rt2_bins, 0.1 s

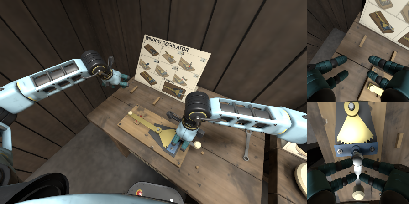R 339 -80 886, -2 -2 -100, 88 -47 -1, 15, tips 19 -16 107, 19 15 108, -19 10 110, -19 -10 110. L 561 267 945, 49 -4 -87, 6 -99 8, 40, tips 19 28 112, 19 -28 112, -19 -28 112, -19 28 112. Base. Camera 129 14 1370, 62 10 -77, 17 -99 0

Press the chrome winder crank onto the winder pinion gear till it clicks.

0 128 128 128 128 128 129 255 128 128 128 128 128 128 128 128 128 128 128 128 128 128 128 128 128 128 164 128 128 128 128 128 128 128 128 128 128 128 128 128 128 128
